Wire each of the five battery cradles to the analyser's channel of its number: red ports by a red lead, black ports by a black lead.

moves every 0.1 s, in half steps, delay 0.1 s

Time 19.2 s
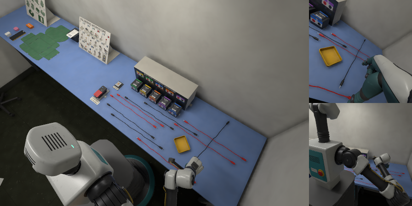C561 R546753286500600500570500571072t515488623i516605624m506544574r490540566l479539559e503725195

R499496506500500498500
R503494505501500496500
R505494505501500494500
R509492506502500490500
R513488508502498488500
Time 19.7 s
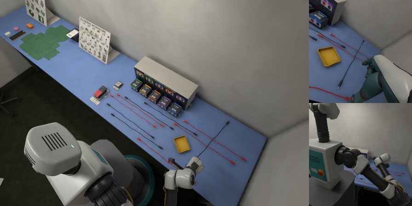C561 R547752287504600501570496571072t515488623i516605624m506544574r490540566l479539559e503725195

R515486509503498484500
R519482509503496480500
R519480509504496478500
R521476510504494476500
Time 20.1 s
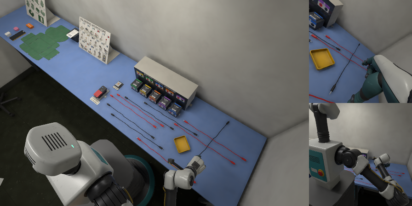C561 R551749288514599504568488572072t515488623i516605624m506544574r490540566l479539559e502725195

R518474511505492472500
R518470513505490468500
R516468515506488467500
R513464519504486464500
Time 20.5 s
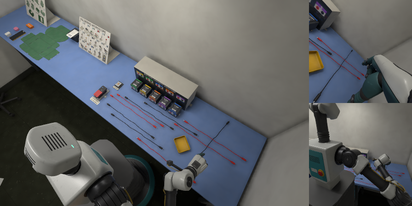C561 R556744289533594508560472575072t515488623i516605624m506544574r490540566l479539559e502722192

R510460522501482460500
R508454526500478455500e495498493
R505450529496474451500e502482488
R501446531494470444500
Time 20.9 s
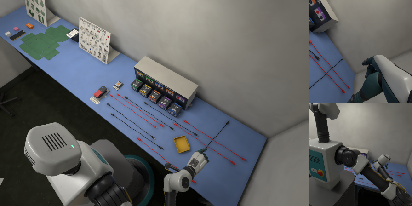C561 R559735293557580516538457582072t515488623i516605624m506544574r490540566l479539559e501720190

R500440533489468435500e494510501
R498436534484468426500
R494434533479470421500
R488436534474470414500
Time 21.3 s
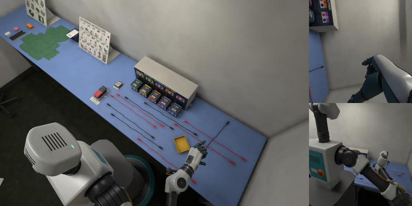C561 R560719300587542527492459591072t515488623i516605624m506544574r490540566l479539559e500721189

R481440537471472410500e489530514
R473448538466474403500e485540518
R465458541465478400500
R458472543461478400500
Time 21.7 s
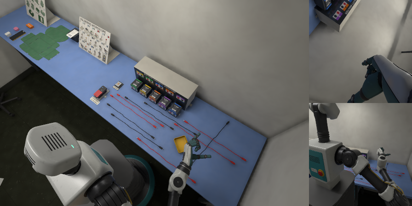C561 R555707306591487540459499591072t515488623i516605624m506544574r490540566l479539559e498726192

R452486544457480399500
R447502548455480399500
R447520548453482398500
R449536548450482400500
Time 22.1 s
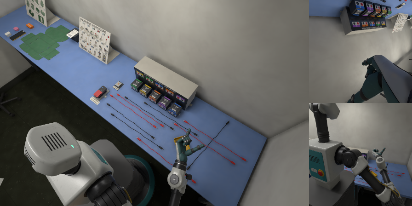C561 R545705314564450559464548580072t515488623i516605624m506544574r490540566l479539559e496731195

R449550548448480400500
R451564546447478399500
R458568541446476401500
R464562532449476408500
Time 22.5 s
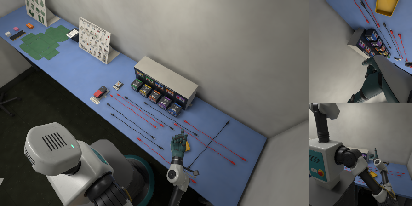C561 R532719325509450586511586549072t515488623i516605624m506544574r490540566l479539559e494739202

R469554527454474413500
R474546522460472418500
R477538518463470420500
R481530515467470423500
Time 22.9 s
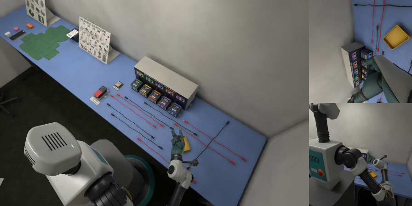C561 R526729329474479594550580532072t515488623i516605624m506544574r490540566l479539559e495741206

R486526512468470429500
R491524507469470432500
R495524503471472436500
R498524500472472438500
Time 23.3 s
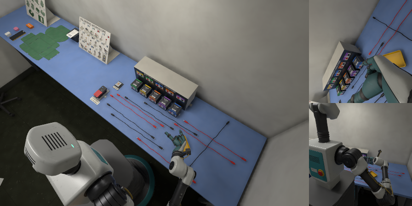C561 R523737330453518587578554531072t515488623i516605624m506544574r490540566l479539559e498742211

R503522496471472444500
R505520495472474448500
R509518493474476453500
R512518492475476455500
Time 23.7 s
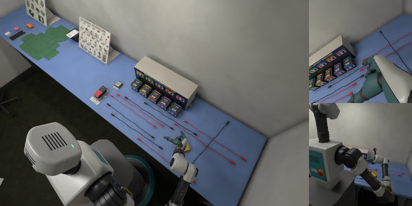C561 R524744329452552571588527539072t515488623i516605624m506544574r490540566l479539559e501742215

R514514490475478459500
R512512490476480463500
R512510490479482468500
R512508490480482472500
